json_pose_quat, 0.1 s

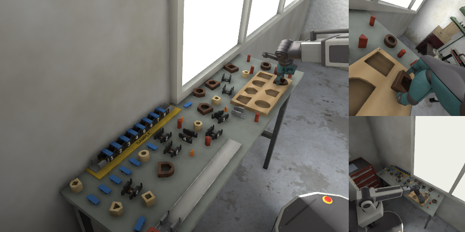R 611 -131 36, 0 -1 -100, 31 -95 1, 31, tips 14 10 122, 14 82 123, 7 32 70, -8 29 64, -17 31 57. Base. Camera -68 1010 761, 63 -46 -62, -59 -81 0
{"arm": {"position": [0.611, -0.131, 0.036], "rotation": [0.005, 0.988, 0.157, -0.001], "gripper": 0.031, "thumb": [0.014, 0.010, 0.122], "index": [0.014, 0.082, 0.123], "middle": [0.007, 0.032, 0.070], "ring": [-0.008, 0.029, 0.064], "little": [-0.017, 0.031, 0.057]}, "base": [0.000, 0.000, 0.000]}

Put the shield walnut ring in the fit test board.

{"arm": {"position": [0.610, -0.131, 0.036], "gripper": 0.042, "thumb": [0.014, 0.005, 0.121], "index": [0.014, 0.089, 0.122], "middle": [0.007, 0.033, 0.077], "ring": [-0.008, 0.030, 0.071], "little": [-0.017, 0.030, 0.063]}}
